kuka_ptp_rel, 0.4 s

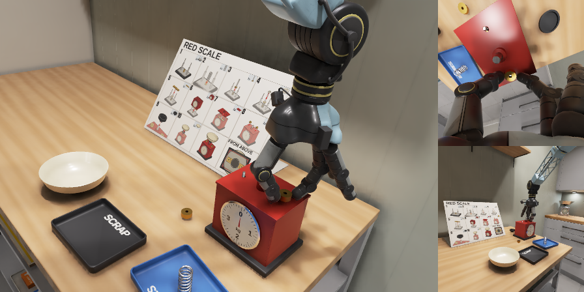R joints 42 41 -3 87 3 52 7, 601 -517 155, 0 1 -100, 60 -80 -1, 24, tips 0 -25 175, 30 116 165, 0 22 177, -30 111 168. Torso joints 517. Camera 72 -541 514, 84 25 -49, 34 -94 9

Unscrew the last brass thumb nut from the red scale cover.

PTP_REL {A1 -0.86, A2 0.09, A3 -1.34, A4 -0.08, A5 1.15, A6 0.23, A7 5.07}
GRIP(8.4)
SET_thumb({thumb_x 0.0, thumb_y 6.8, thumb_z -2.5})
SET_index({index_x 0.0, index_y -5.7, index_z 5.1})
SET_middle({middle_x 0.0, middle_y -12.6, middle_z -5.0})
SET_ring({ring_x 0.0, ring_y -4.3, ring_z 3.8})
